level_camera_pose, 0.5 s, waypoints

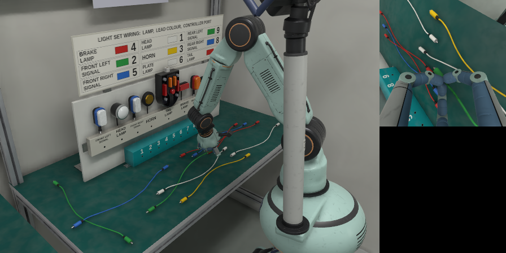R 119 707 1199, 27 84 47, -49 54 -68, 2, tips 0 -7 129, 9 4 132, -10 4 132. Base. Camera 774, 1 44 90, 100 -2 0
R530677550527584547451554432002t500500500i500500500m500500500 B500500500

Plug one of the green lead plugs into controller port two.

R513672548502578563499563422000t500503499i491497494m509496494
